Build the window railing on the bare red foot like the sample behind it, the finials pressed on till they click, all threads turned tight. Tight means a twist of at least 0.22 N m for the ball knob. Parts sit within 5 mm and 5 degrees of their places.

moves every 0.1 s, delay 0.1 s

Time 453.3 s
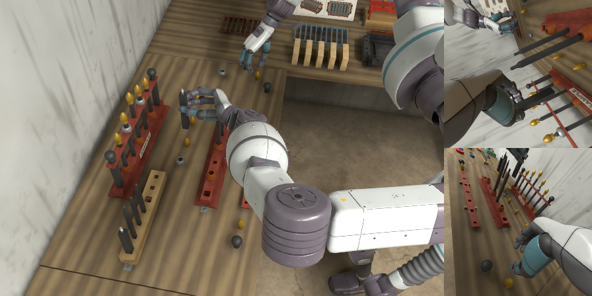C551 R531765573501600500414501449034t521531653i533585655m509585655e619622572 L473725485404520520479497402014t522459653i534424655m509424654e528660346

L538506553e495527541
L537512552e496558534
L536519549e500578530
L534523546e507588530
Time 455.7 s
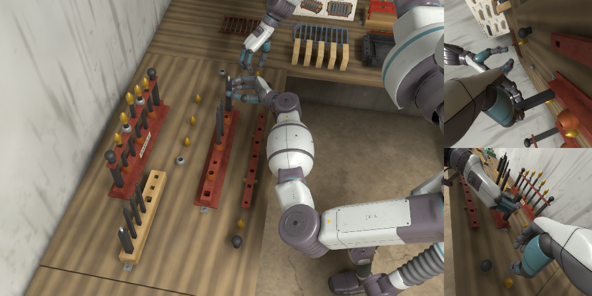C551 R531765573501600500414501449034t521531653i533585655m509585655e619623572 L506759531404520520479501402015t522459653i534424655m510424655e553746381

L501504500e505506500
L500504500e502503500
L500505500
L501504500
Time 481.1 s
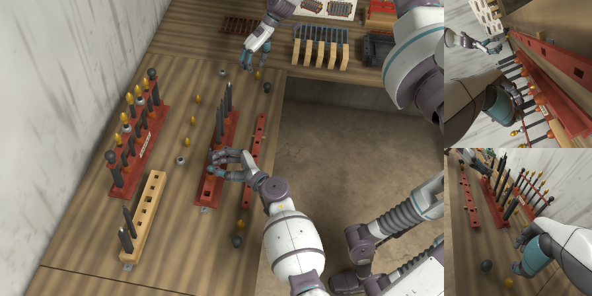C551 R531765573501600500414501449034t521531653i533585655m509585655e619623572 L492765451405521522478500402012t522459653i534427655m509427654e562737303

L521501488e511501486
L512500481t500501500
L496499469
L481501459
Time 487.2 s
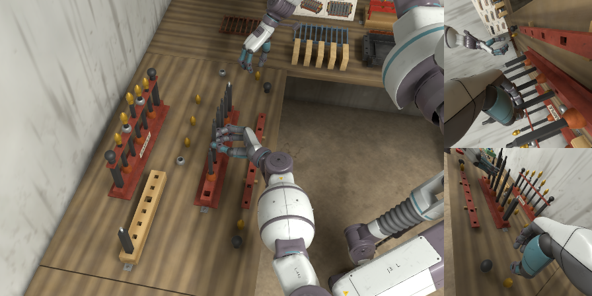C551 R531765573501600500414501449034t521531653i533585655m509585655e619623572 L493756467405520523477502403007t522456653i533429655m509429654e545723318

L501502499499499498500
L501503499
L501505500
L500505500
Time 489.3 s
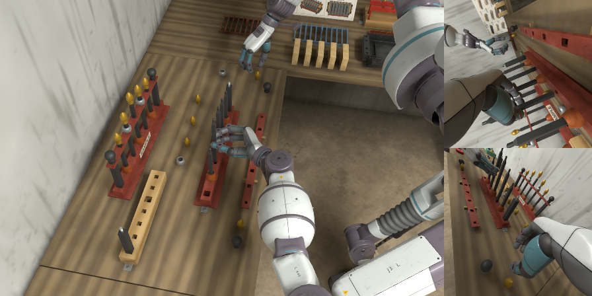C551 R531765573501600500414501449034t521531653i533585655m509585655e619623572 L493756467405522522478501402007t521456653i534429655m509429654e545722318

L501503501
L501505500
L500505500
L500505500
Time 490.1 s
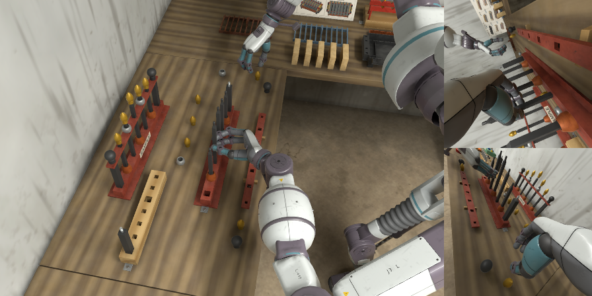C551 R531765573501600500414501449034t521531653i533585655m509585655e619623572 L494759467405522522478501402007t521456653i534429655m509429654e546725318

L500506500
L500505500
L500505500e501502500
L500505500e501502500
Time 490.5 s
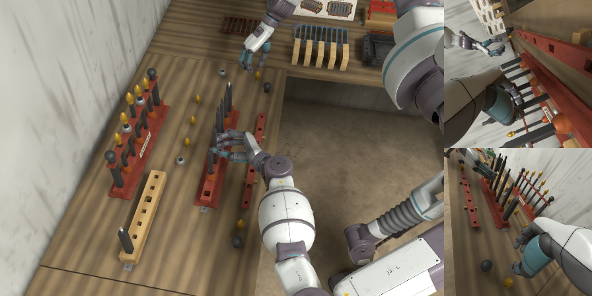C551 R531765573501600500414501449034t521531653i533585655m509585655e619623572 L493762467405522522478501402007t522456653i534429654m509429654e547727318

L501505500e502503500
L501505500e502504500
L500505500e502503500
L500505500e502504500
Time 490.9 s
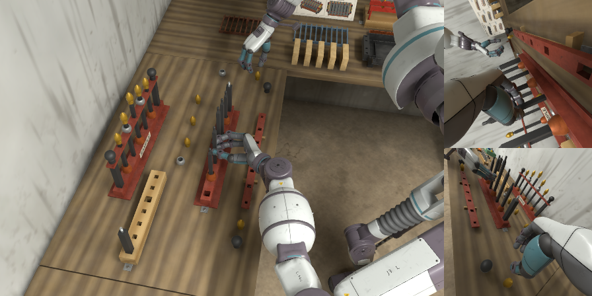C551 R531765573501600500414501449034t521531653i533585655m509585655e619623572 L494764467405522522478501402007t522456653i534429654m509429654e548728318

Le501502500
L501502500
hold
Lt502485495
L500500500
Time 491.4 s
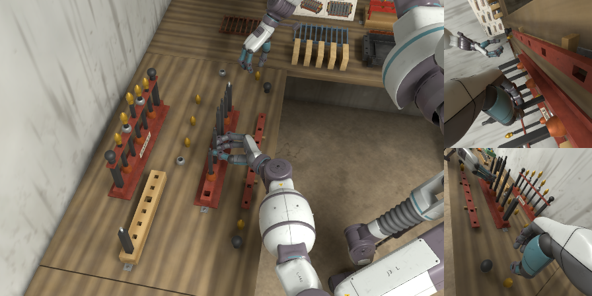C551 R531765573501600500414501449034t521531653i533585655m509585655e619623572 L494765467405522522478501402007t522456653i534429654m509429654e549730319

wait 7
Li498508497
Lt501493498i499504499m500503499
Lt500501500i501500500m500500501
Li500499500m500499500
hold
Lt500500499i500499500m500499499
L503500499t500501500i500498500m500498500
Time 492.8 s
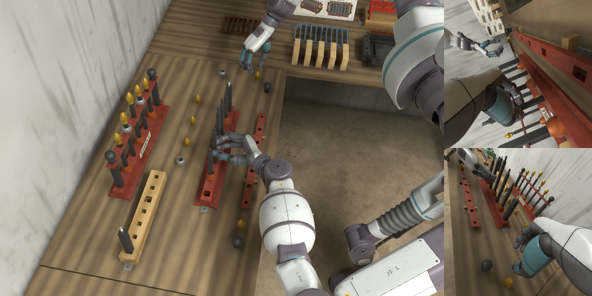C551 R531765573501600500414501449034t521531653i533585655m509585655e619623572 L494765467405522522478501402010t521458653i533428655m509428654e549729319

L513500497t500505500i500494500m500494500
L522500494t500507500i500492500m500492500
L522500487t500505500i500494500m500494500
L514500479e510500479
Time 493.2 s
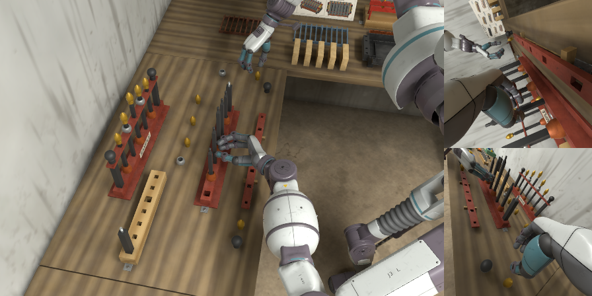C551 R531765573501600500414501449034t521531653i533585655m509585655e619623572 L499765466405522522478501403020t521462653i534423655m509422654e550731317

L504500465e514495466
L495500452e520491456
L486501443500500501500e524488451
L477500442e525486453
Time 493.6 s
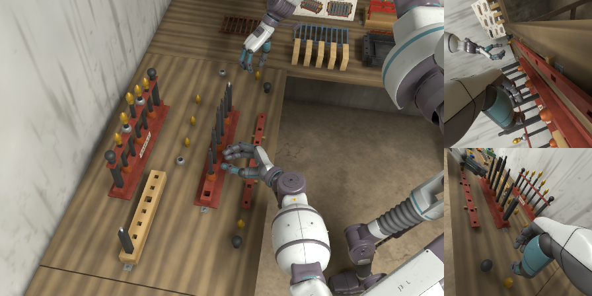C551 R531765573501600500414500449034t521531653i533585655m509585655e619623572 L501765452405522522478501402025t521465653i534420655m509419654e556729303

L467500446e523487461
L459499451500499501500e519489469
L455501454
L453501456
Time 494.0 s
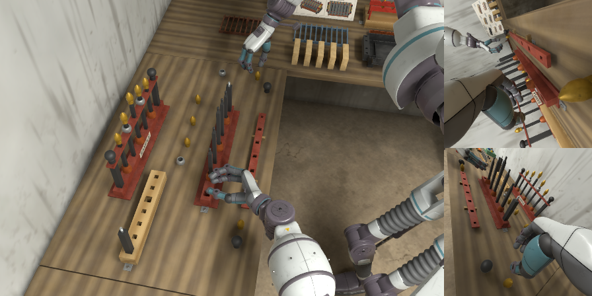C551 R531765573500600500414501449034t521531653i533585655m509585655e619623572 L486765427405521521478501402025t521465653i534420655m509419654e567723284

L452499456
L454500455500499501500
L455500454
L456500453499499501500
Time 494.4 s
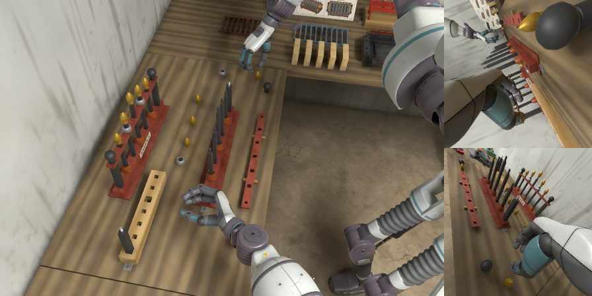C551 R531765573500600500414501449034t521531653i533585655m509585655e619623572 L467765408404520521479501402025t521465653i534420655m509419654e574725279

L456500454
L457500456
L460501465500499500500
L463500477500498501500
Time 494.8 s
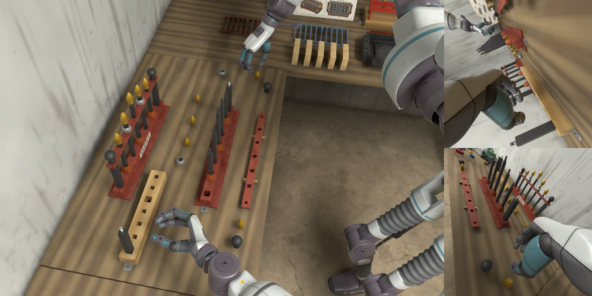C551 R531765573501600500414501449034t521531653i533585655m509585655e619623572 L448765388404520520479500402025t521465653i534420655m509419654e576729279

L469500491
L474499500
L478499505
L480499504
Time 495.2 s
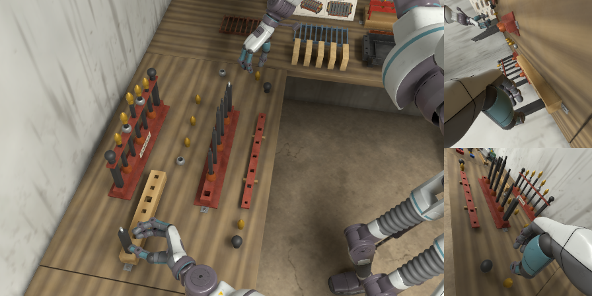C551 R531765573501600500414501449034t521531653i533585655m509585655e619623572 L435765385404519519480500402025t521465653i534420655m509419654e571731286

L488500502
L496500501
hold
hold
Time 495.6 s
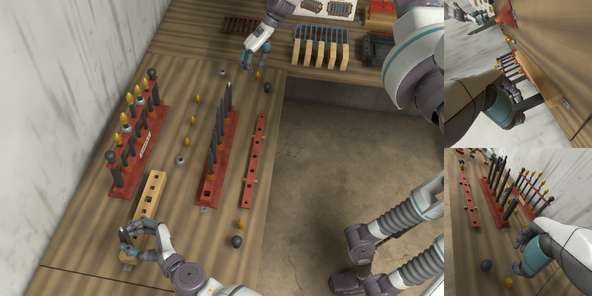C551 R531765573501600500414501449034t521531653i533585655m509585655e619623572 L431765386404519519481499402025t521465653i534420655m509419654e569731288

Lt500499500
Lt500496500i500504500m500504500
Lt500495500i500505500m500505500
Lt500499500i500505500
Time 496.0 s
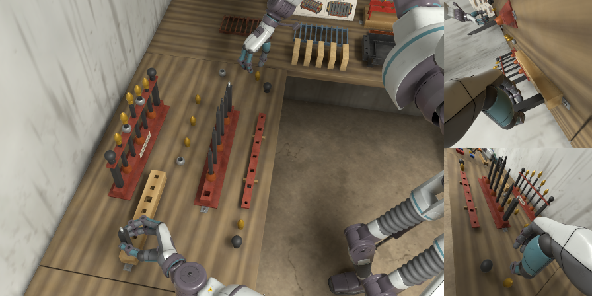C551 R531765573501600500414501449034t521531653i533585655m509585655e619623572 L431765386404519519481499402021t521463653i534422655m509421654e569731288

Lt500502500i500505500m500505500
Lt500498500i500501500m500501500
Lt501489498i499503499m500503499
Lt502481495i499505498m500505497
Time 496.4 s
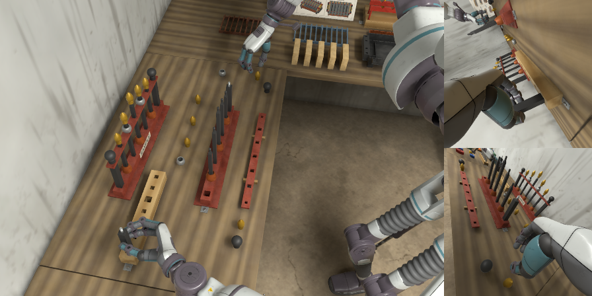C551 R531765573501600500414501449034t521531653i533585655m509585655e619623572 L431765386404519519481499402018t521463653i534425655m509425655e569731288

Lt502479494i499508497m499508496
Lt502481494i499509497
Lt502481494i498510497m499510496
hold
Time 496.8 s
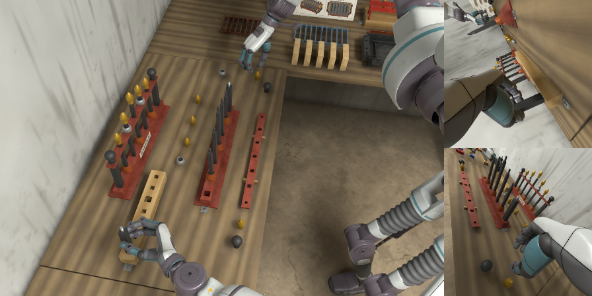C551 R531765573501600500414501449034t521531653i533585655m509585655e619623572 L431765386404519519481499402015t521460653i534425655m509425654e569731288

hold
L500486500
L500472500
L501464501
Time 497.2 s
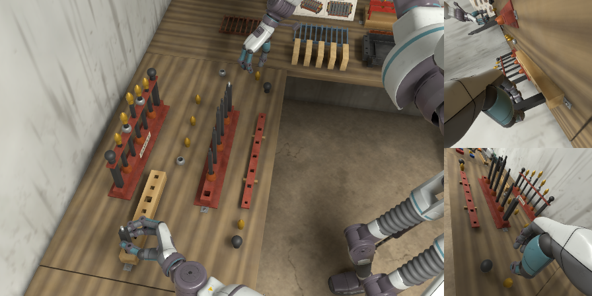C551 R531765573501600500414501449034t521531653i533585655m509585655e619623572 L431760385404519519481499402015t522460653i533425655m509425654e568727286

L506470504
L514479511
L524488520500501500500
L537496530
